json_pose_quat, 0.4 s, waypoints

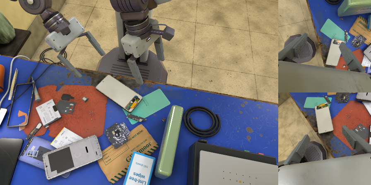R 425 -40 90, 30 64 -71, 91 -42 0, 104. L 424 163 119, 16 31 -94, 89 -45 0, 104. Camera 780 184 604, -47 -7 -88, -19 98 3
{"right": {"position": [0.425, -0.040, 0.090], "rotation": [0.206, -0.778, -0.498, -0.322], "gripper": 0.104}, "left": {"position": [0.424, 0.163, 0.119], "rotation": [0.093, -0.838, -0.515, -0.153], "gripper": 0.104}}

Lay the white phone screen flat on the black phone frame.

{"done": true}
